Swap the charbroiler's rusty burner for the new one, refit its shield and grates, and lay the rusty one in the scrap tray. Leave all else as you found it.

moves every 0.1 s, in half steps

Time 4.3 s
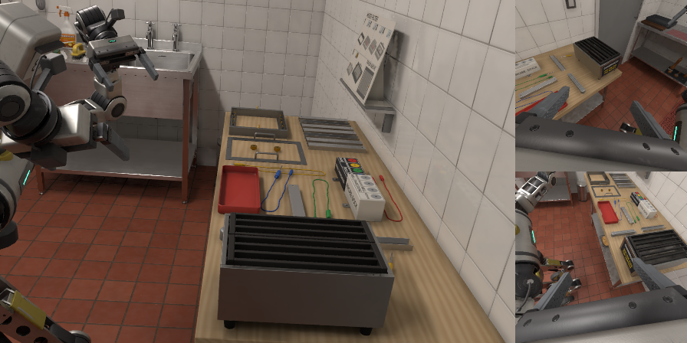C523 R440574425523565572597476492110e382591366 L432571538561556443427512433110e398604603

hold
R500496500 L500496500
R500488500e500488500 L500488500e500488500
R500476500e500476500 L500476500e500474500
R500464500e500464500 L500464500e500464500
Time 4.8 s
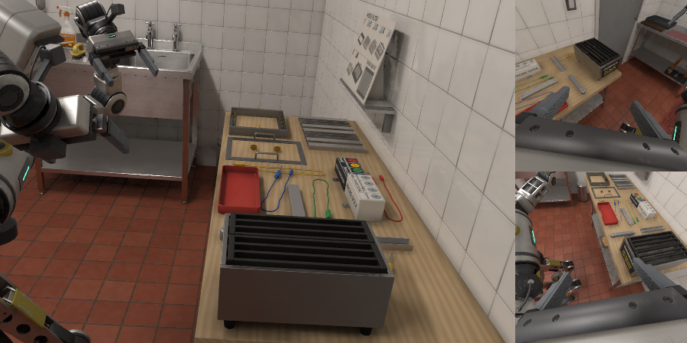C523 R440570425523565572597476492110e382588366 L432567538561556443427512433110e398601603

R500454500e498454502 L500454500e502454498
R500450500e498450502 L500450500e502452498
R500454500e500454502 L500452500e500454500
R500458500e500458500 L500458500e500458500
R500460500e500460500 L500460500e500460500
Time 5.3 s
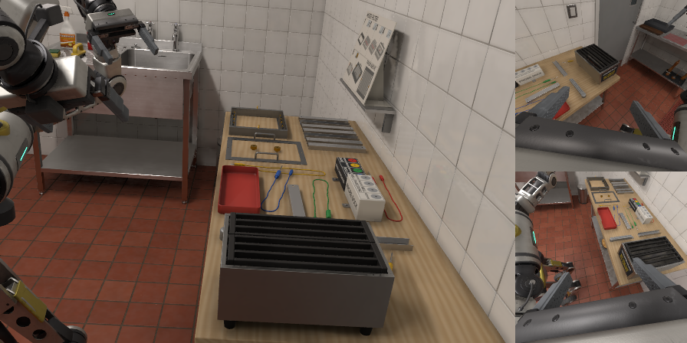C523 R440557425522565572597476492110e382575367 L432554538561556443427512433110e398589602

R500458500e500460500 L500460500e500460500
R500458500e500458500 L500460500e500460500
R500458500e500458500 L500460500e500458500
R500460500e500460500 L500460500e500460500
R500462500e500462500 L500460500e500460500
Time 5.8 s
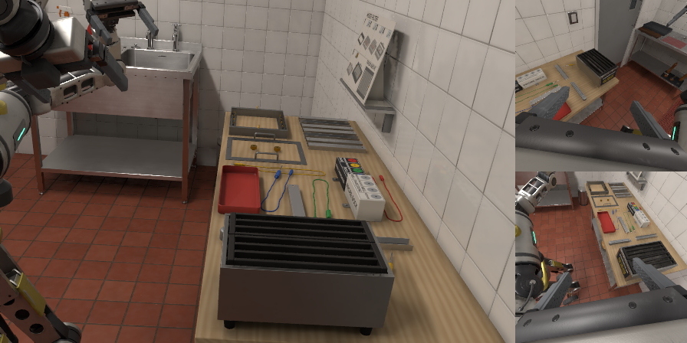C523 R440546425522565572597476492110e382564367 L432543538561556443427512433110e398578602

R500462500e500462500 L500462500e500462500
R500464500e500464498 L500464500e500464500
R500460500e500460500 L500460500e500460500
R500460500e500460500 L500460500e500460500
R500464500e502464498 L500464500e498464502
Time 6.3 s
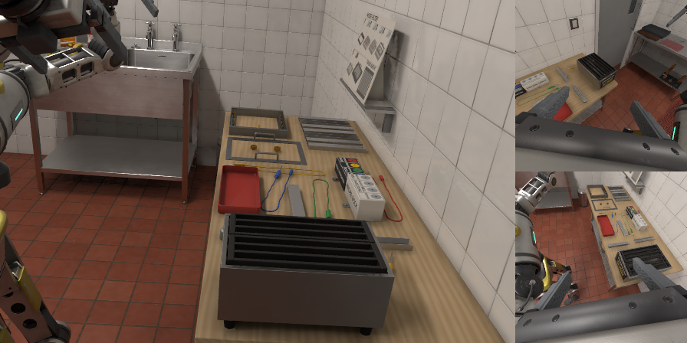C523 R440535425522565572597476492110e382553367 L432532538561556443427512433110e398567602

R500474500e503474494 L500474500e496470504
R500486500e504486496 L500486500
hold
hold
hold
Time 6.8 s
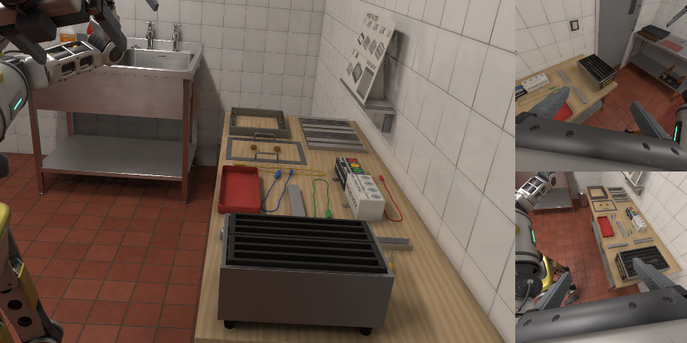C523 R440533425522565572597476492110e382550366 L432530538561556443427512433110e397563603

hold
B501500501
B509500509
B524500524
B540501539
R512502505 B549502548
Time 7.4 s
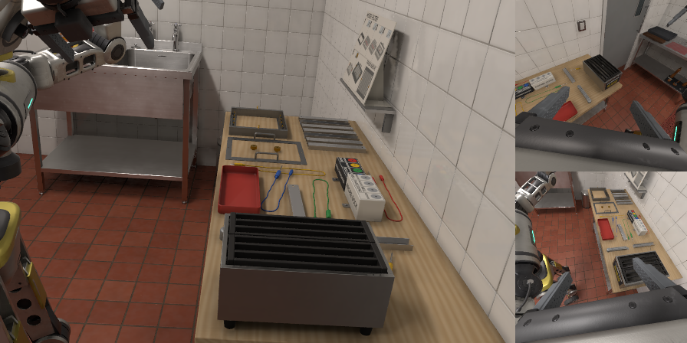C523 R452532433518565574597475498110e399550371 L437529545565555448431513428110e399563608

L504502504 B551503550
R498498502 B546502545
B535501534
B518500518
hold
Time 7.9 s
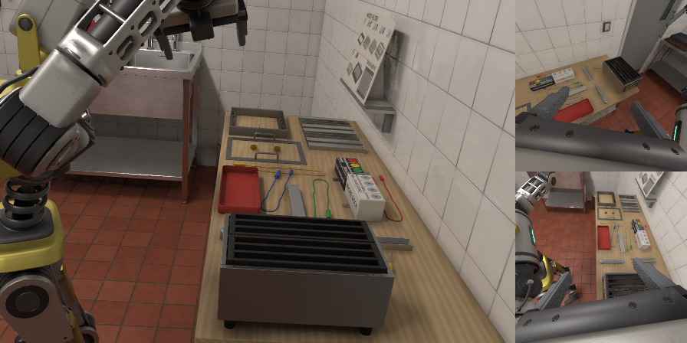C523 R481533456507566575596476513110e436549385 L450530564571556457442512419110e401563620

R491498493 L493496493
R495498495
hold
hold
hold
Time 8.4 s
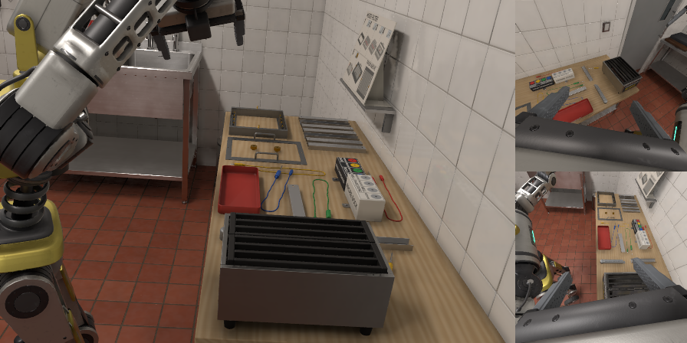C523 R480533454507565575596476512110e435550385 L448530563571556457442512419110e401563619

hold
hold
R504504502502500500460
R520518516508504503460
R540536533513510508460
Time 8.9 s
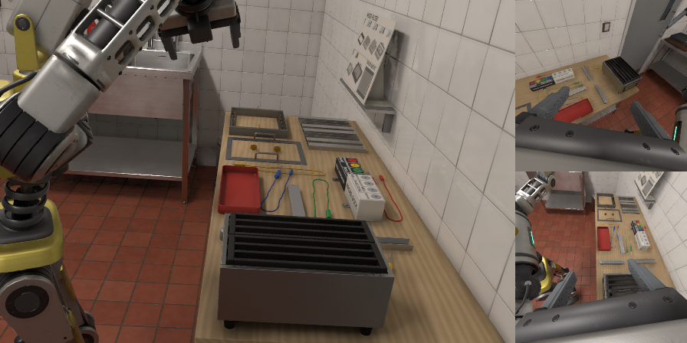C523 R481534456508563577597476510077e437551384 L448530563571555457442512419110e401563619

R559552547519514510467
R570560555525516511500
R572562557527516511500e540564501
R572564557529516511500e516536500
R572564555529518511500
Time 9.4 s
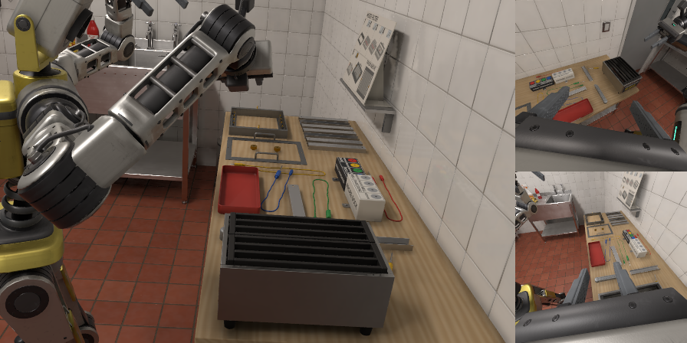C523 R499550470513546588599486493044e446565384 L448530563571556457442512419110e401563619

R571566551531520514500
R573568547533522514500
R573568545536524516500
R572570543540524517500
R570572536540526517500
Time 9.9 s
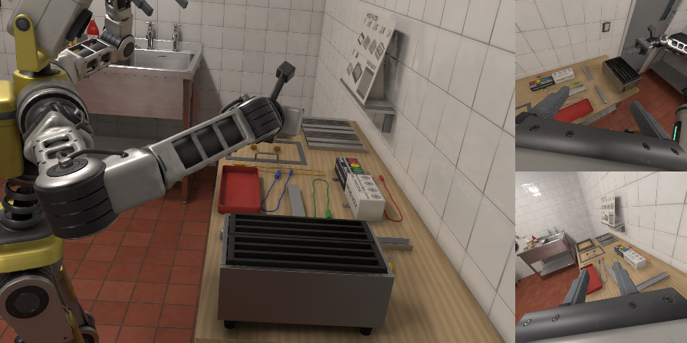C523 R518569484526518595596507472044e450570385 L448530563571556457442512419110e401563619

R565570526532530520500
R554564518522530521500
R535548508506522519500
R520532502492516515500
R514524500488514513500
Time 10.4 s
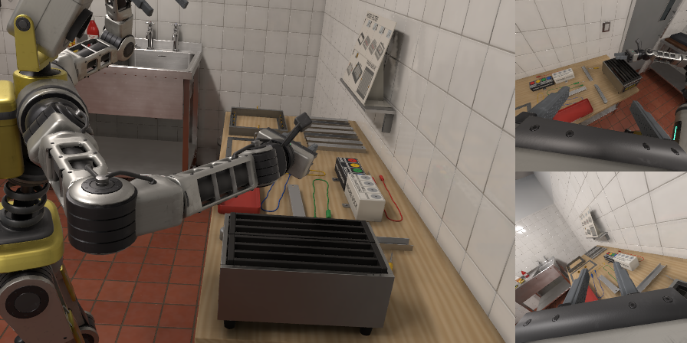C523 R531583488545512589585527454044e456577388 L448530563571556457442512419110e401563619

R512522499488514513500
R512522499486514515500
R512526497484514518500
R515530494482518520500
R515532492482520520500
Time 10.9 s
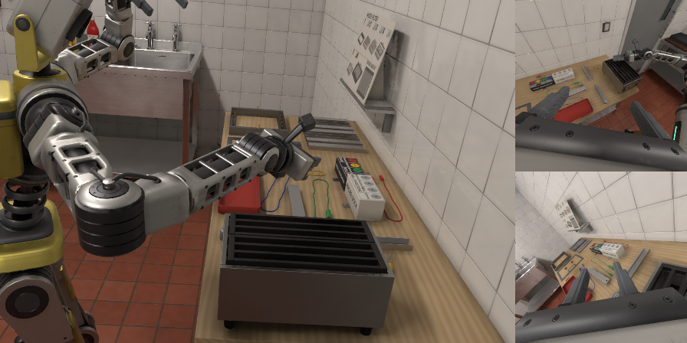C523 R534590488553530579573531439044e458578389 L448530563571556457442512419110e401563619

R513536491477522524500
R514542486472528529500
R512542479470532533500
R507542475468534534500
R499542472466534534500
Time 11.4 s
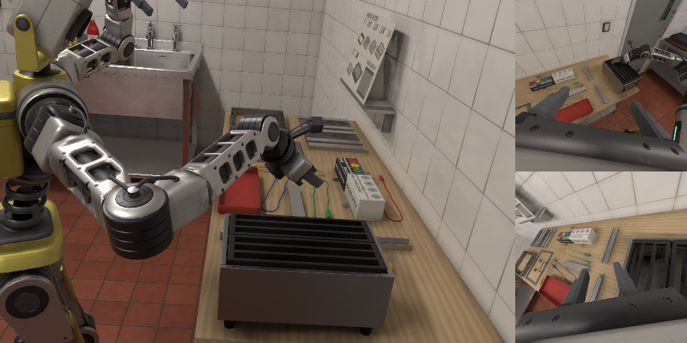C523 R537601484557563553546529416044e466582396 L448530563571556457442512419110e401563619

R494540467466532534500
R488536462468532534500
R483532458468532534500e536496540
R481526459470528531500e528496534
R482520466475522525500e523498529
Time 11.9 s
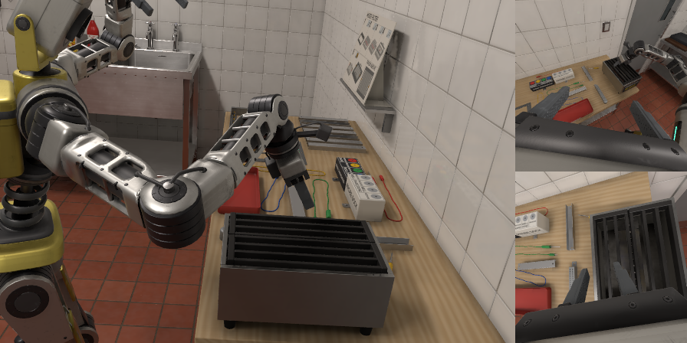C523 R534609475545587518515512402044e476583406 L448530563571556457442512419110e401563619

R485514474482518520500e516496520
R490508483488512513500
R495506489493506507500
R497504494496504504500
R498502498498502502500
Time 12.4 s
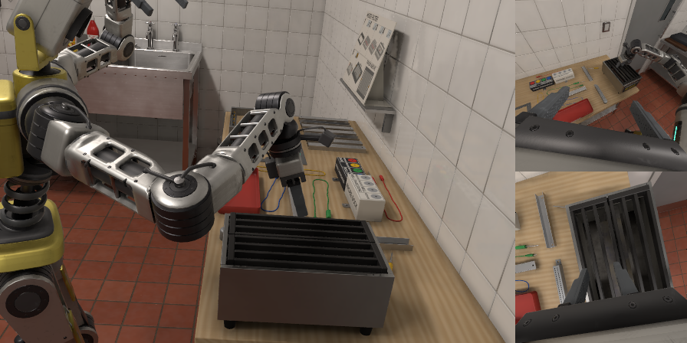C523 R531612469534594501501501400044e478583409 L448530563571556457442512419110e401563619

hold
hold
R504520500
R508540503500500502500
R506546503
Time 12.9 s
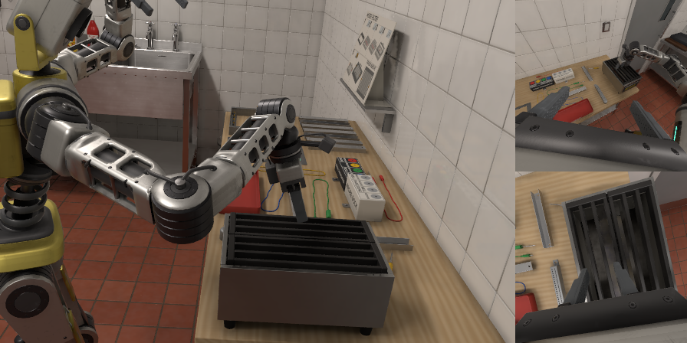C523 R532617469533594500501500400044e478584409 L448530563571556457442512419110e401563619

R502544502
R500542500
R500538500
R500524500
hold
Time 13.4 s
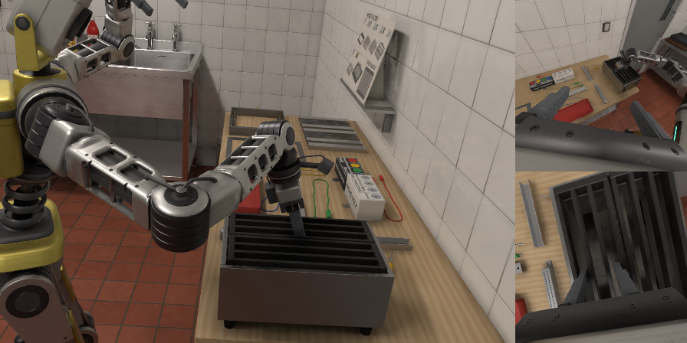C523 R532627470532595500501500400044e477587409 L448530563571556457442512419110e401563619

hold
R500498500500500500460
R500500500500500500460
R500500498500502500466
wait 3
R502470500
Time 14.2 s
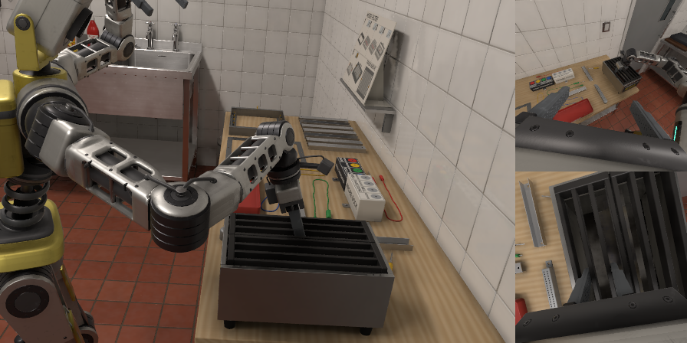C523 R532627470533595501501500400034e477587409 L448530563571556457442512419110e401563619

R505442507
R522432535
R535438566
R546462586500498496500
R552484591
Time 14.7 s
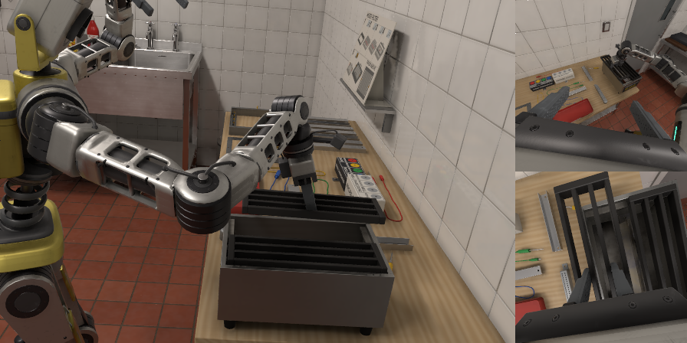C523 R539616481531595500500500400034e486585423 L449530563571556457442512419110e401563619

R549510584
R545526576
R533552558
R520572539
R508588517
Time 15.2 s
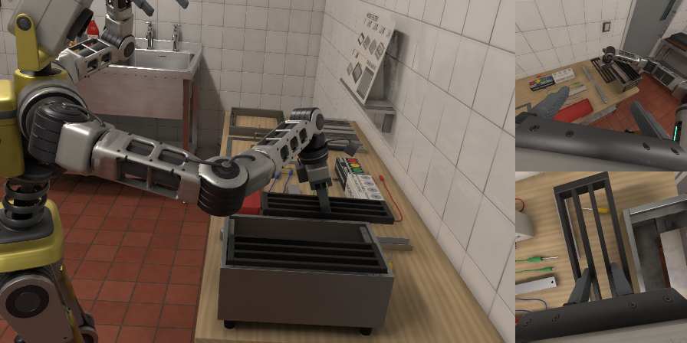C523 R550630499532595500500500400034e490590441 L449530563571556457442512419110e401563619

R501590506
R498592500
R498586502
R498570500
R496550500
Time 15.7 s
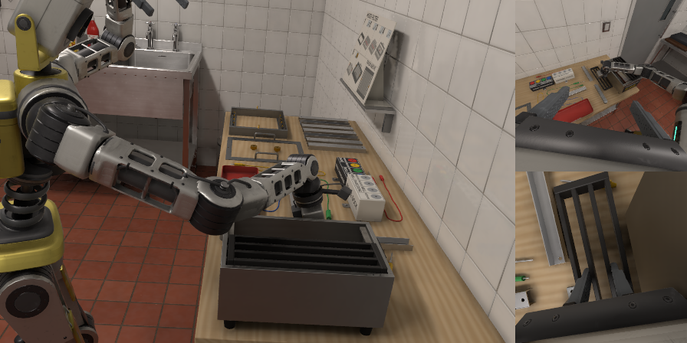C523 R550656500532595500500500400034e488600443 L449530563571556457442512419110e401563619

R498532500
R496520502
R498504502
hold
hold
hold
